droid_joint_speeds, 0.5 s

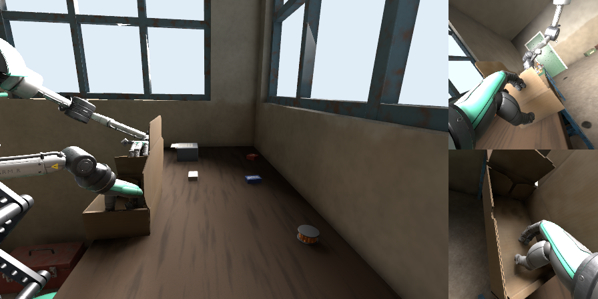R joints 52 36 -69 88 63 -47 -9, 505 -56 18, -1 -1 -100, 58 81 -1, 30, tips 15 24 124, 24 69 125, 6 69 125, -10 40 66, -21 39 60. L joints 43 47 -57 65 -27 72 71, 481 159 93, 5 -74 -68, -4 67 -74, 63, tips 15 -7 124, 23 -85 125, 6 -85 125, -10 -40 66, -22 -40 59. Torso joints 306. Base. Camera 726 -611 360, 9 96 -25, 100 -8 2

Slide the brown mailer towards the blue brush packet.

[0.00, 0.00, 0.00, 0.00, 0.00, 0.00, 0.00, 0.67, 0.000, 0.000, 0.000, 0.000, 0.003, 0.002, 0.000, 0.000, 0.000, 0.000, 0.000, 0.000, 0.000, 0.000, 0.000, 0.18, -0.03, -0.24, 0.29, -0.38, -0.45, 0.34, 0.34, 0.000, 0.000, 0.000, 0.000, 0.000, 0.000, 0.000, 0.000, 0.000, 0.000, 0.000, 0.000, 0.000, 0.000, 0.000, 0.000, 0.000, 0.000, 0.000]
